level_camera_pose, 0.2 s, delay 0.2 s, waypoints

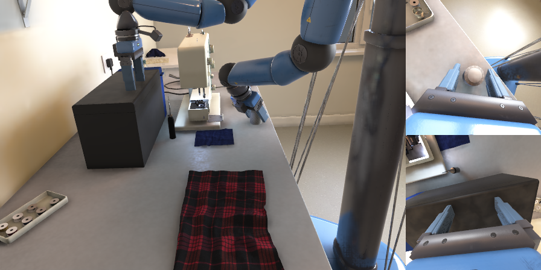R -219 231 921, 0 100 0, -8 0 -100, 94. L 172 420 1064, 45 80 40, 67 0 -75, 60. Camera 449, -3 42 91, 100 6 0
R445558480500600500492500400094 L543605516545580540567500425060

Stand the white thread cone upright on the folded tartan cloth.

L543605516545580540567500426054
